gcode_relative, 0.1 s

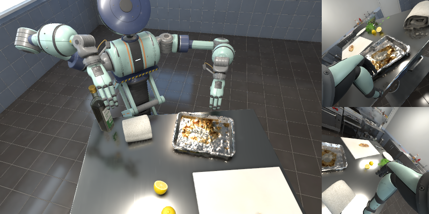R 453 -260 304, 0 0 -100, 100 0 0, 96, tips 15 -12 123, 21 106 124, 4 106 125, -13 107 122. L 539 233 73, 0 1 -100, -75 66 1, 50, tips 15 -14 124, 21 -79 125, 4 -80 125, -12 -80 122. Camera 1081 -341 842, -62 30 -72, 48 87 -5

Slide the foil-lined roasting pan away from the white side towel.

T2 G91 G1 X5.8 Y-17.4 Z-2.1 A0.0 B0.0 C0.0 S50.3
